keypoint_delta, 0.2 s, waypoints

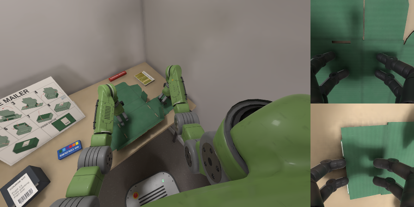R 82 706 536, -9 99 -7, -79 -11 -61, 44, tips 18 -34 132, 18 26 130, -18 27 130, -18 -33 131. L -224 704 404, 6 100 1, -59 2 80, 73, tips 19 32 141, 18 -57 143, -18 -33 142, -18 33 142. Base. Camera 718, 0 81 59, 100 0 0

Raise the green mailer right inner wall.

R494489498486498487512501508t500506498i500498499m500498499r500509497 L501521493509498496492502521t500503502i500515504m500500500r500500500 B500500500
